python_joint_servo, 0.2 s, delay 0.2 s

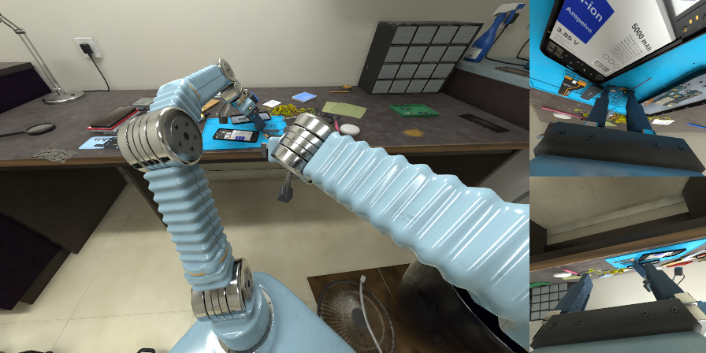R joints -69 23 2 94 -48 40 53, 352 268 80, 61 55 -58, -67 74 0, 94. L joints 45 5 13 77 12 66 -58, 499 500 23, 56 -18 -81, 30 95 0, 32. Torso joints 198. Camera 33 57 347, 54 48 -69, 67 -75 0
right.servo_j([-1.211, 0.401, 0.028, 1.634, -0.845, 0.694, 0.930])
right.gripper.move(0.094)
left.servo_j([0.780, 0.083, 0.226, 1.343, 0.207, 1.145, -1.004])
left.gripper.move(0.032)
torso.move(0.198)

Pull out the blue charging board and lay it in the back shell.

left.servo_j([0.780, 0.085, 0.226, 1.343, 0.204, 1.145, -1.002])
